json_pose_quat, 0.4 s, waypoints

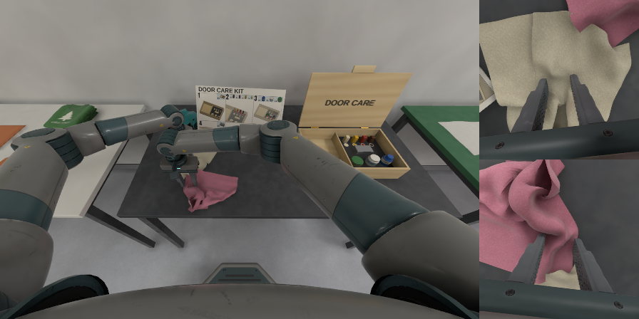R 508 223 23, 0 -1 -100, 0 100 -1, 45. L 656 257 14, 0 0 -100, -91 43 0, 36. Base. Head 0 52. Camera 130 2 682, 61 0 -79, 0 -100 0
{"right": {"position": [0.508, 0.223, 0.023], "rotation": [0.000, 0.000, -1.000, 0.003], "gripper": 0.045}, "left": {"position": [0.656, 0.257, 0.014], "rotation": [0.001, -0.536, 0.844, -0.002], "gripper": 0.036}, "base": [0.000, 0.000, 0.000], "head": [0.000, 0.906]}

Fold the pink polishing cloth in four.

{"right": {"position": [0.508, 0.223, 0.014]}, "left": {"position": [0.655, 0.259, 0.008], "rotation": [0.001, -0.536, 0.844, 0.000]}}
